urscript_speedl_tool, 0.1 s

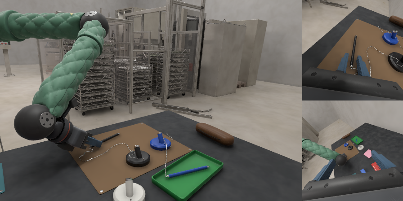R -359 21 235, 81 42 42, 36 20 -91, 110. L -176 316 573, 48 59 65, 80 0 -59, 26. Camera 333, 1 28 96, 100 -4 0

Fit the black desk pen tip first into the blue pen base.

speedl(in_tool([0.000, 0.000, 0.000, 0.00, 0.00, 0.00]), a=5) # right
rq_move(0) # right
speedl(in_tool([-0.002, -0.001, 0.005, -0.02, 0.01, -0.03]), a=5) # left
rq_move(255) # left
